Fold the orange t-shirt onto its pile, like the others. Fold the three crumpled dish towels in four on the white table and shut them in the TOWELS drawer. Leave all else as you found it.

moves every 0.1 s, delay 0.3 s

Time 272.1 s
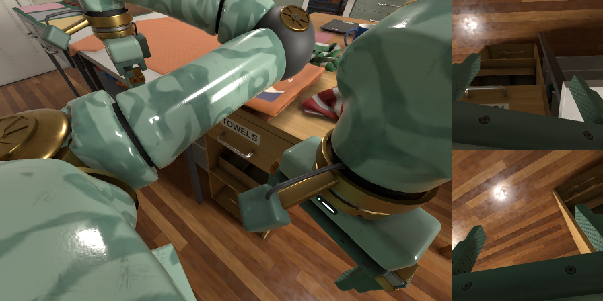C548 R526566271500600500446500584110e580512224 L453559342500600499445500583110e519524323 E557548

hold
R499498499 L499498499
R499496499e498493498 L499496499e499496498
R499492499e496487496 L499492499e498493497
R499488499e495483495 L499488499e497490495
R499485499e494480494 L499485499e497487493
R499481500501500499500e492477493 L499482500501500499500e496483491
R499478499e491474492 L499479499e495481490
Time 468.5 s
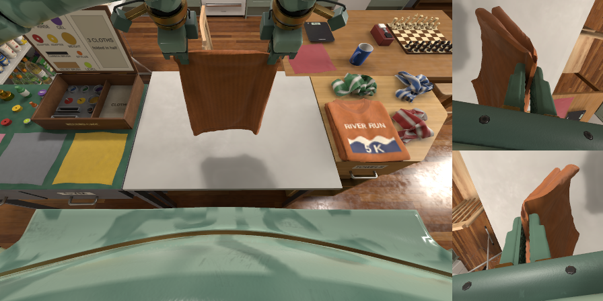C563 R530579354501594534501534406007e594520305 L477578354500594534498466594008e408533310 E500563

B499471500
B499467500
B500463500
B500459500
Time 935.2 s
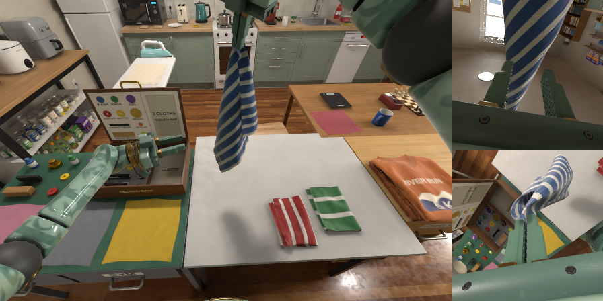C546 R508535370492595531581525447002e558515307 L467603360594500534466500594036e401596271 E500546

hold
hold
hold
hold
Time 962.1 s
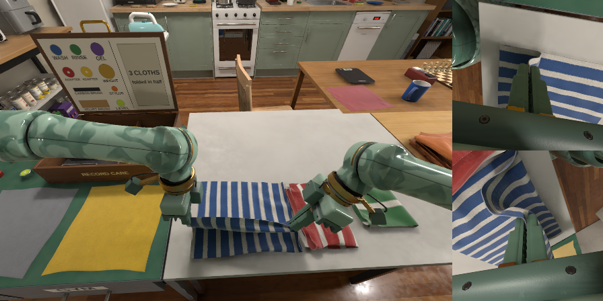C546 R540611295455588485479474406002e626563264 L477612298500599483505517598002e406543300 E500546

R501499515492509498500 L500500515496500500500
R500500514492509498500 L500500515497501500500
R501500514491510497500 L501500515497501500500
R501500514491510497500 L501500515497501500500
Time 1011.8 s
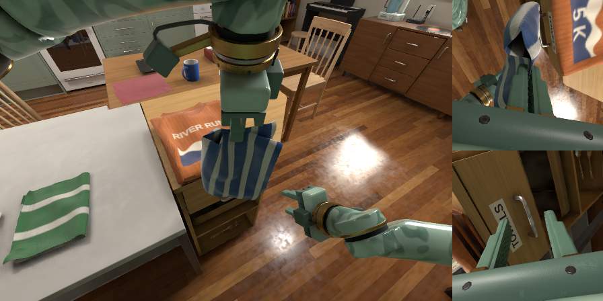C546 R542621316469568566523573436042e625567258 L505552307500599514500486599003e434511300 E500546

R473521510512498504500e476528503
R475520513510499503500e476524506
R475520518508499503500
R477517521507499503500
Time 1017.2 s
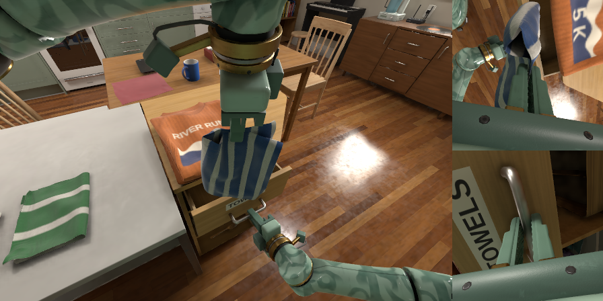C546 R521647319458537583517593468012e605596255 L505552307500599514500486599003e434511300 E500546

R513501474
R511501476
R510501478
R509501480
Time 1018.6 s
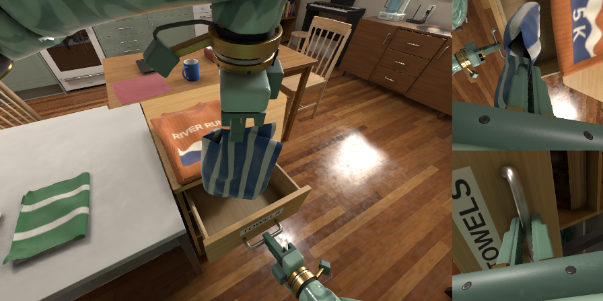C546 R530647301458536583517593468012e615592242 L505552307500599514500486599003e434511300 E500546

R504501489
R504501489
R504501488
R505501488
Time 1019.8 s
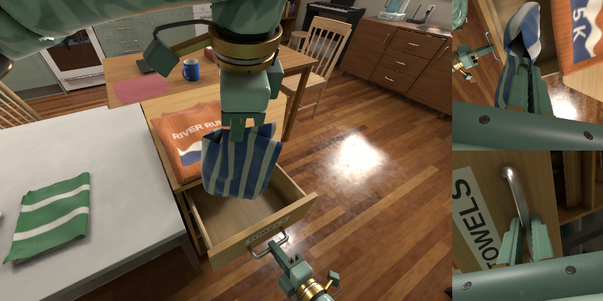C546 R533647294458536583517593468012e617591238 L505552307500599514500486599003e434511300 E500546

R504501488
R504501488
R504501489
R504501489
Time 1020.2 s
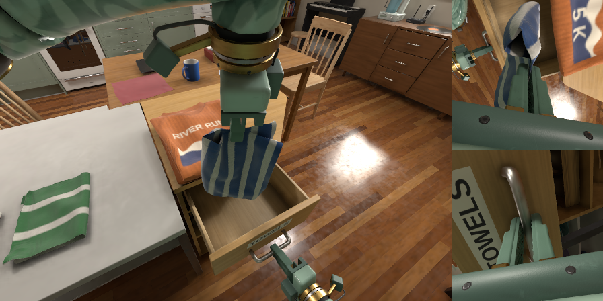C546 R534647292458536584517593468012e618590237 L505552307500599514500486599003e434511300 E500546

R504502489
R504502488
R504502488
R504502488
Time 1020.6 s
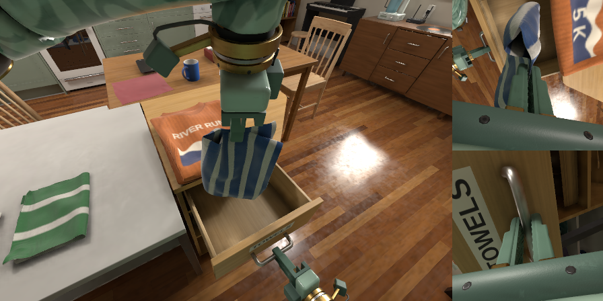C546 R536647290459536584517593468012e619589236 L505552307500599514500486599003e434511300 E500546

R504502488
R504502488
R504502488
R504502488
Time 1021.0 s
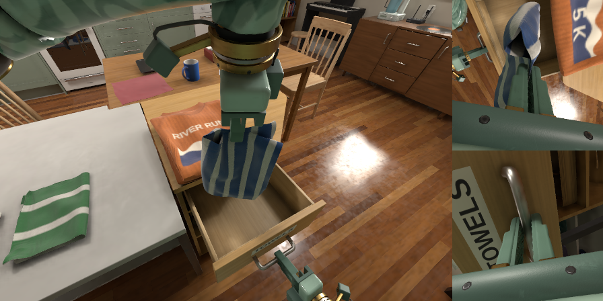C546 R537647288459536584517593468012e620589235 L505552307500599514500486599003e434511300 E500546

R504502488
R504502488
R504502488
R504502488e502497499
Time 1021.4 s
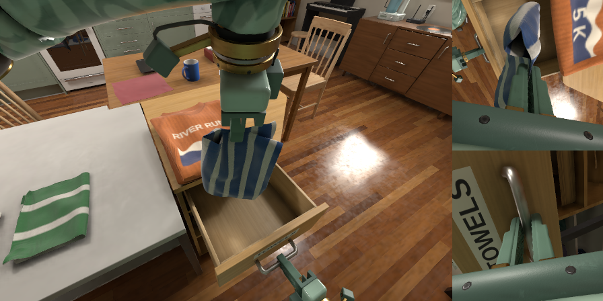C546 R538647286459536584517593468012e621588233 L505552307500599514500486599003e434511300 E500546

R504502488
R503502489
R504502488
R504502488
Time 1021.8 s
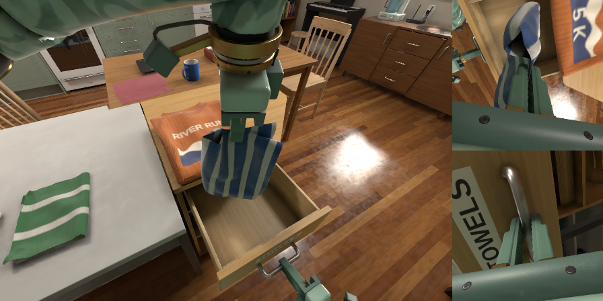C546 R539647283459536584516593468012e621587233 L505552307500599514500486599003e434511300 E500546

R504502488
R504502488
R504502488
R504502488
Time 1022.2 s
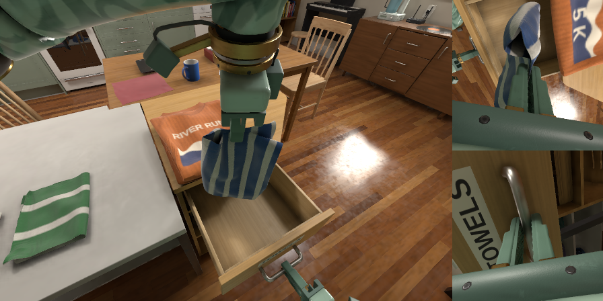C546 R540647281459536584516593468012e622586232 L505552307500599514500486599003e434511300 E500546

R504502488
R504502487
R504502488
R503502488
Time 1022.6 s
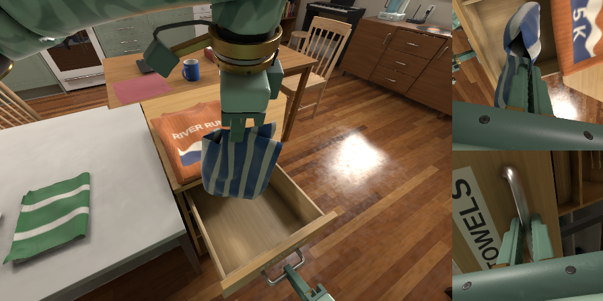C546 R541647279459536584516593468012e623586231 L505552307500599514500486599003e434511300 E500546

R503502488
R504502487
R504502487
R503502488
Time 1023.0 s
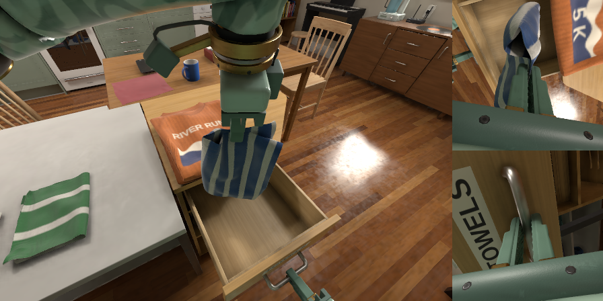C546 R542647277459536584516593468012e623585230 L505552307500599514500486599003e434511300 E500546

R503502488
R503502488
R503502487
R503502487
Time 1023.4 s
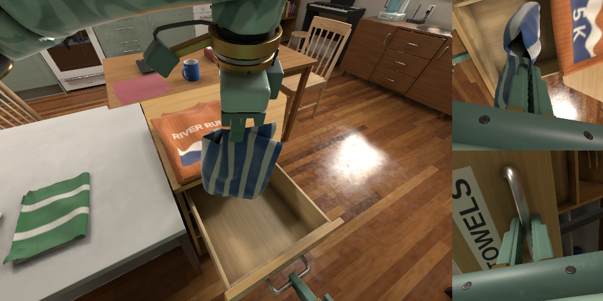C546 R543647275459536584516593468012e624584229 L505552307500599514500486599003e434511300 E500546

R503502487
R503502488
R503502488
R503502487
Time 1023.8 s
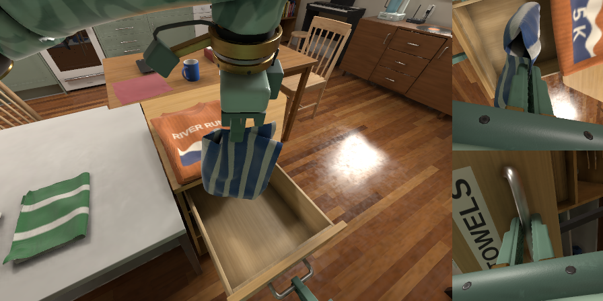C546 R545647272459536584516593468012e624583228 L505552307500599514500486599003e434511300 E500546

R503502487
R503502487
R503503487
R503503487
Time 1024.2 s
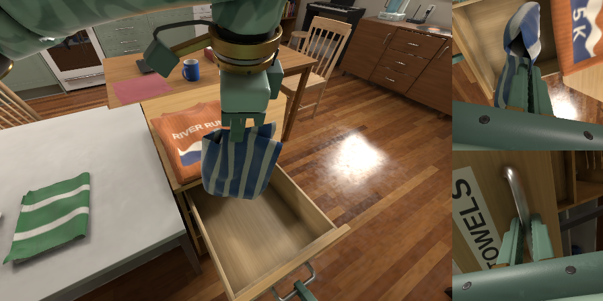C546 R546647270459536584516593468012e625583227 L505552307500599514500486599003e434511300 E500546

R503503487
R503503487
R500499500500500500500
hold
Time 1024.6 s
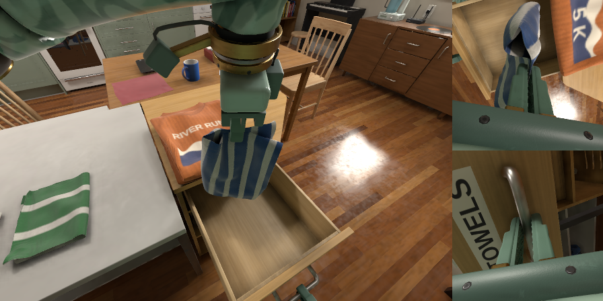C546 R547647268459535584516593468012e625582226 L505552307500599514500486599003e434511300 E500546

hold
hold
hold
hold
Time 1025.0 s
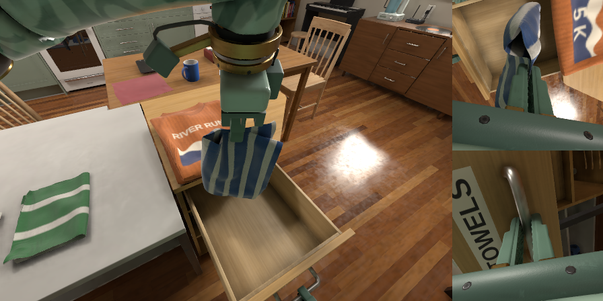C546 R547647268459536584516593468012e625582226 L505552307500599514500486599003e434511300 E500546

hold
hold
hold
hold
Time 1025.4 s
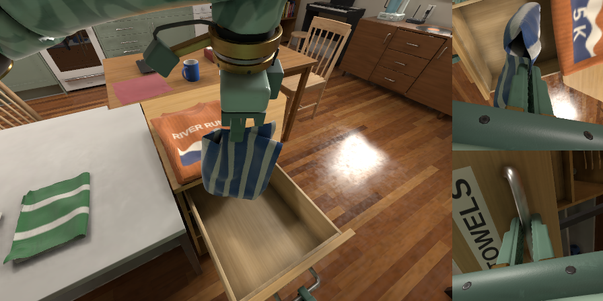C546 R547647268459536584516593468012e626582226 L505552307500599514500486599003e434511300 E500546

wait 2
L502504503500498500500
L504509506500496500500
L506514510501495501500
L507518512501494501500
L507520513501493500500
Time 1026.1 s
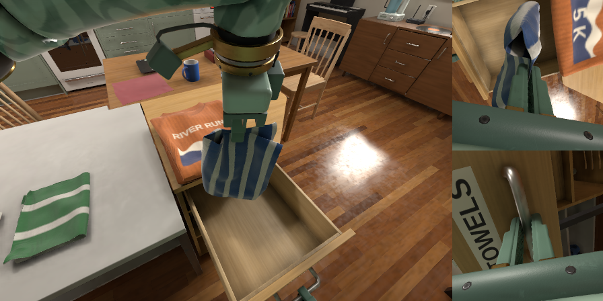C546 R547647268459536584516593468012e626582226 L506553308500599514498486599003e434512300 E500546

L506520512501492500500
L505519512501492500500
L505519512501493501500
L505520513501493501500
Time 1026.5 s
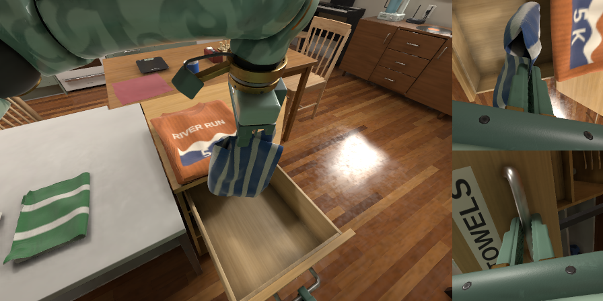C546 R547647267459536584516593468012e626582225 L509561313497599515489485598003e438515302 E500546

L504520513501492500500
L503519512501492500500e506515503
L502520512501493500500e506517503
L502520512502494500500
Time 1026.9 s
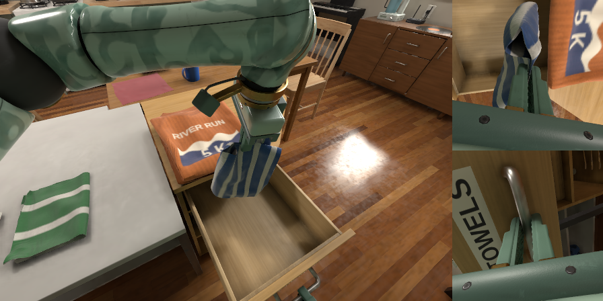C546 R547647267459536584516593468012e626582225 L511569318494599516478484596003e442520303 E500546

L502521512502495500500
L501521512502495500500
L500521512502495499500
L500520512502495499500
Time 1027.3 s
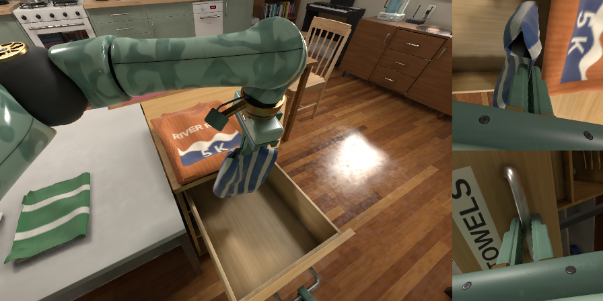C546 R547647268459536584517593468012e625582226 L512578323492598516468482593003e444527304 E500546

L499521512501496499500
L498521512501496499500
L497520511502496500500
L496520511501497500500
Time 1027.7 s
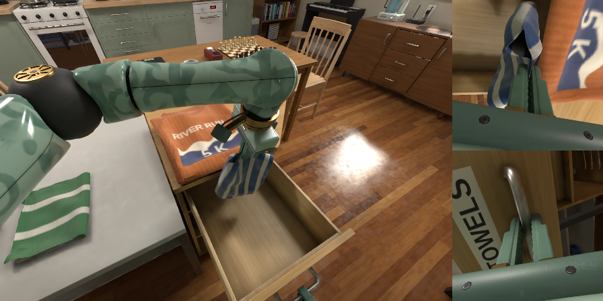C546 R547647268459536584517593468012e626582226 L513587329492598518462480590003e446533305 E500546

L496520511501498500500
L496516509501498499500
L497511506
L498505503500499500500
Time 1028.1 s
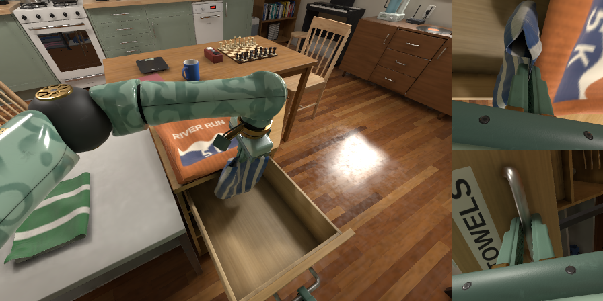C546 R547647268459536584517593468012e625582226 L512596334491598518458480588003e446539305 E500546

hold
hold
hold
hold
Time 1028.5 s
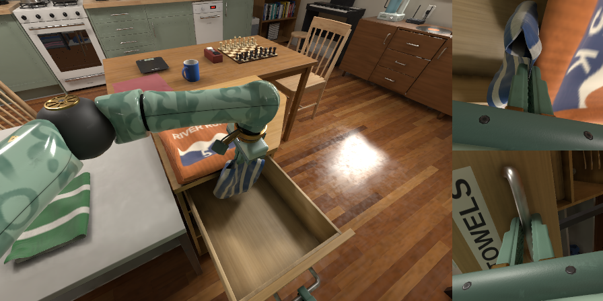C546 R547647268459536584517593468012e626582226 L511600336491598519456479587003e446543305 E500546

hold
hold
hold
hold
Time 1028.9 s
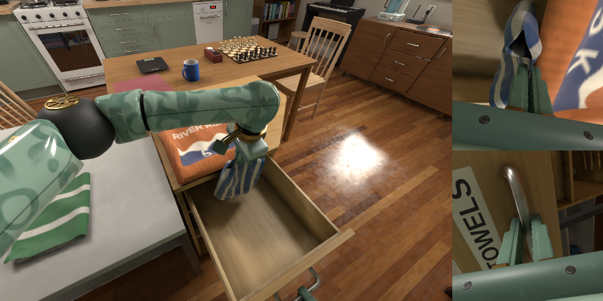C546 R547647268459536584517593468012e625582226 L511600336491598519456479587003e446543305 E500546

hold
hold
hold
hold
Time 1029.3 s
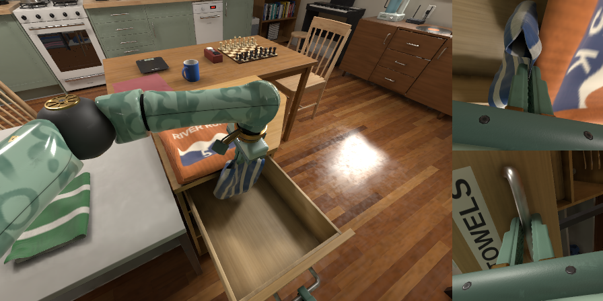C546 R547647268459536584517593468012e626582226 L511600336491598519456479587003e446543305 E500546

hold
hold
hold
hold
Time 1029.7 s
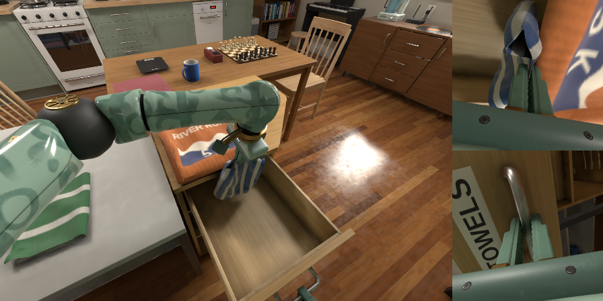C546 R547647268459536584517593468012e626582226 L511600336491598519456479587003e446543305 E500546

hold
hold
hold
L501505498501500500500
L502510496502500501500
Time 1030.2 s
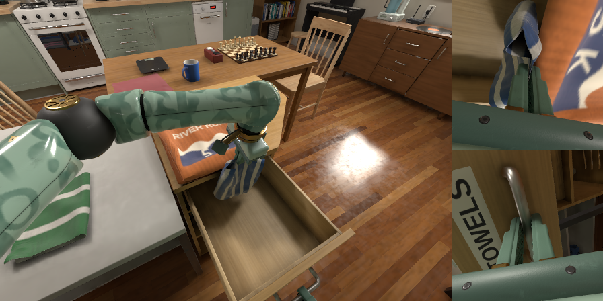C546 R547647268459536584517593468012e626582226 L511600336491598519456479587003e446543305 E500546

L504514492504500501500
L506515488505500502500
L508514485506500503500
L509513483507500503500
L509512482507500503500
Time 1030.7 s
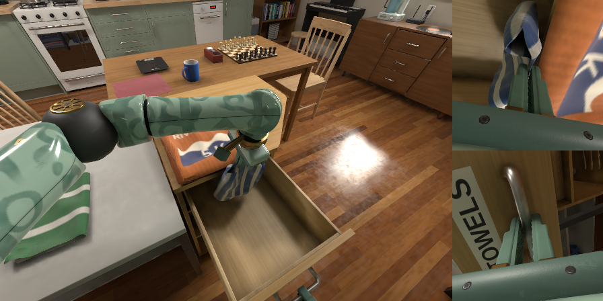C546 R547647268459536584517593468012e625582226 L512604334490597522456476587003e447545305 E500546

L509512482505500502500
L509512483504500502500
L509513483503500502500
L509513483503500502500e514509497
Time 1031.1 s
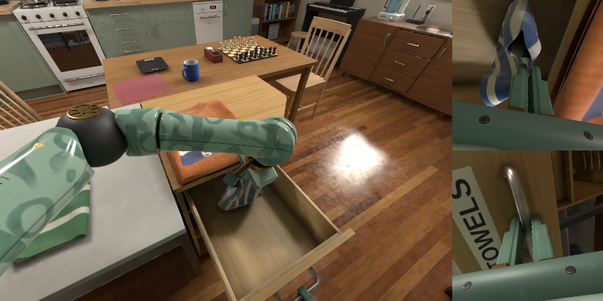C546 R547647268459536584517593468012e626582226 L515610327486594531457466584003e451546304 E500546

L509513483
L509514484
L508515484499500499500
L508516484498500498500
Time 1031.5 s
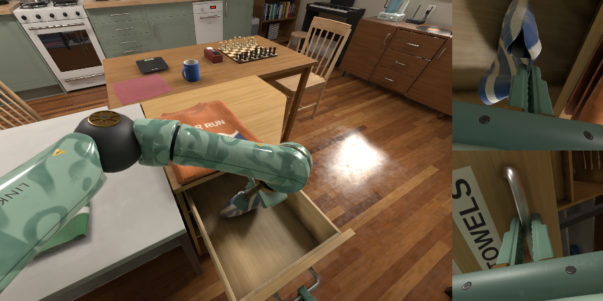C546 R547647268459536584517593468012e626582226 L519615319484592535458461582003e457549303 E500546

L507516485497500498500
L507517486497500498500
L507517486496500498500
L507518486494500497500
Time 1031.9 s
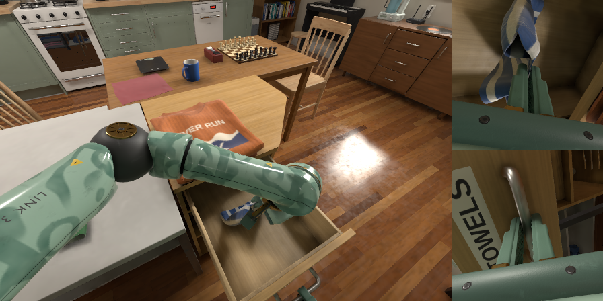C546 R547646267459536584517593468012e626581225 L523621312484593534458462582003e461553301 E500546

L507518486491500496500
L507518487490500495500
L506519487490500495500
L505520488490500495500
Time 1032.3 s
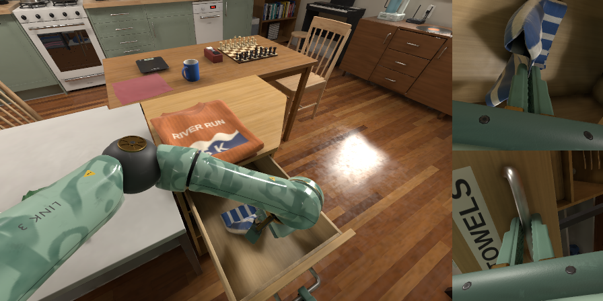C546 R547646267459536584517593468012e626581225 L526629306487595528457469585003e462558299 E500546

L505519489490500495500
L505518490490500494500
L504517491489500494500
L503516492489500494500
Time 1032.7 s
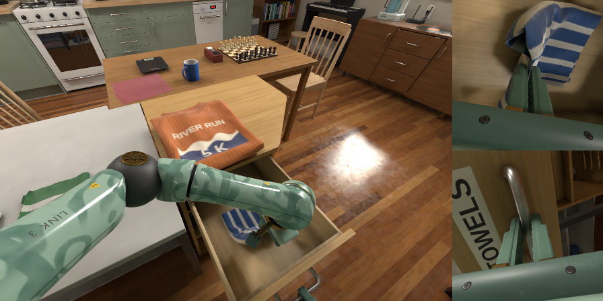C546 R547646267459536584517593468012e626581225 L528636301493599514455484588003e461566297 E500546

L503515493489500495500
L503512494491500496500
L502508496494500497500
hold
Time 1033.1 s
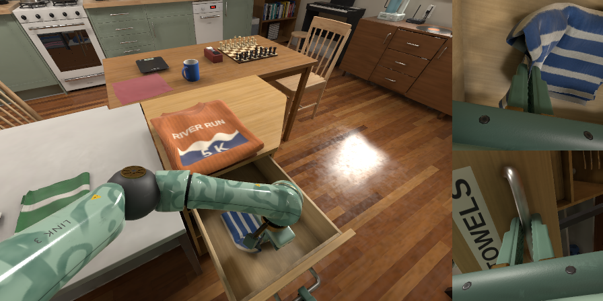C546 R547646267459536584517593468012e626581225 L530644297501600499455502589003e458573295 E500546

hold
hold
hold
hold
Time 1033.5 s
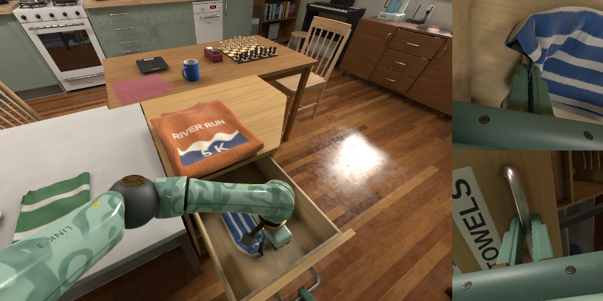C546 R547646267459536584517593468012e626581225 L531647295505599489455512589003e458576293 E500546

L499500500
hold
hold
hold
L500500500499500500517
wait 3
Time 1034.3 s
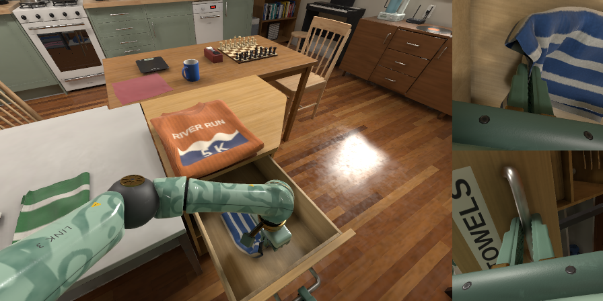C546 R547646267459536584517593468012e626581225 L531647295505599489455512589006e457576293 E500546

L500499500500500500510
hold
hold
hold
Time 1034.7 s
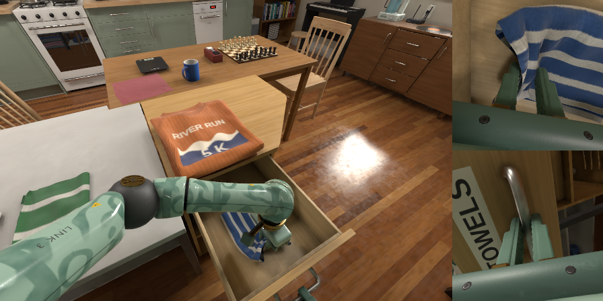C546 R547646267459536584517593468012e626581225 L531647295505599489455512589030e458576293 E500546

L500500499499500499500
L501500497497500498500
L503501494494499497500
L504501491491499496500
L505500490490500495500
